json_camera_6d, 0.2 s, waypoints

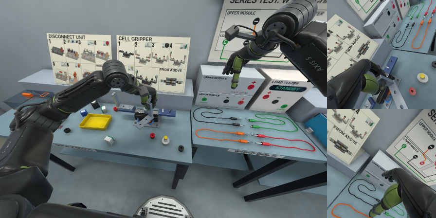R 275 -128 454, 0 72 70, 14 -69 71, 96, tips 15 -12 123, 21 106 124, 4 106 125, -13 107 122, -28 104 102. L -66 -11 514, 0 72 69, -65 52 -55, 6, tips 15 -37 124, 24 -58 125, 5 -58 125, -10 -43 56, -22 -42 51. Base. Camera 528, 0 -72 -70
{"right": {"position": [0.275, -0.128, 0.454], "rotation": [-0.989, -0.101, 0.104, 0.145, -0.688, 0.711], "gripper": 0.096, "thumb": [0.015, -0.012, 0.123], "index": [0.021, 0.106, 0.124], "middle": [0.004, 0.106, 0.125], "ring": [-0.013, 0.107, 0.122], "little": [-0.028, 0.104, 0.102]}, "left": {"position": [-0.066, -0.011, 0.514], "rotation": [0.758, 0.453, -0.469, -0.652, 0.521, -0.551], "gripper": 0.006, "thumb": [0.015, -0.037, 0.124], "index": [0.024, -0.058, 0.125], "middle": [0.005, -0.058, 0.125], "ring": [-0.010, -0.043, 0.056], "little": [-0.022, -0.042, 0.051]}, "base": [0.000, 0.000, 0.000]}

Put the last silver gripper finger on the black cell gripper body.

{"right": {"position": [0.275, -0.128, 0.454], "rotation": [-0.989, -0.100, 0.105, 0.145, -0.688, 0.711], "gripper": 0.096, "thumb": [0.015, -0.012, 0.123], "index": [0.021, 0.106, 0.124], "middle": [0.004, 0.106, 0.125], "ring": [-0.013, 0.107, 0.122], "little": [-0.028, 0.104, 0.102]}, "left": {"position": [-0.030, -0.029, 0.513], "rotation": [0.571, 0.567, -0.594, -0.821, 0.393, -0.415], "gripper": 0.000, "thumb": [0.018, -0.063, 0.113], "index": [0.022, -0.046, 0.120], "middle": [0.005, -0.046, 0.120], "ring": [-0.010, -0.042, 0.056], "little": [-0.022, -0.042, 0.051]}, "base": [0.000, 0.000, 0.000]}
